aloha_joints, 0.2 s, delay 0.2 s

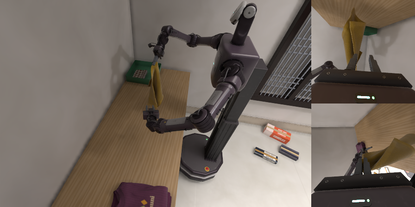R joints 64 39 -45 93 -71 11 -32, 559 -25 516, 15 81 -57, -10 -56 -82, 3. L joints 53 60 -95 78 8 50 58, 537 194 282, 31 -93 -21, 95 32 0, 35. Torso joints 936. Base. Camera 338 999 1145, 14 -70 -70, -98 -21 2
[0.924, 1.047, -1.661, 1.353, 0.145, 0.881, 1.012, 0.32, 1.117, 0.677, -0.792, 1.625, -1.244, 0.192, -0.560, 0.03, 0.936, 0.000, 0.000, 0.000]

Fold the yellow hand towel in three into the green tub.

[0.924, 1.049, -1.661, 1.354, 0.145, 0.881, 1.012, 0.32, 1.292, 0.659, -0.992, 1.475, -1.255, 0.420, -0.707, 0.00, 0.936, 0.000, 0.000, 0.000]
